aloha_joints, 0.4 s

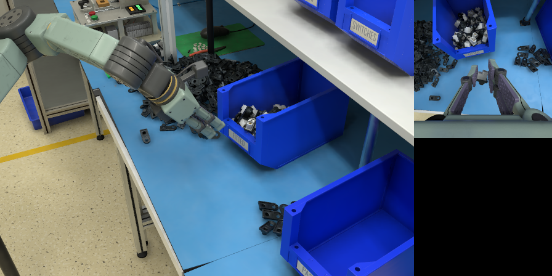R joints -100 104 74 122 108 89 -67, 622 358 178, 35 53 -78, 72 -68 -14, 21. Torso joints 605. Camera 929 -358 731, -32 73 -61, 93 37 -4
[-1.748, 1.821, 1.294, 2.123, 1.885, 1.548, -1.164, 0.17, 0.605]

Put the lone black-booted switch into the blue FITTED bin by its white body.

[-1.801, 1.717, 1.302, 2.065, 2.101, 1.467, -1.495, 0.15, 0.605]
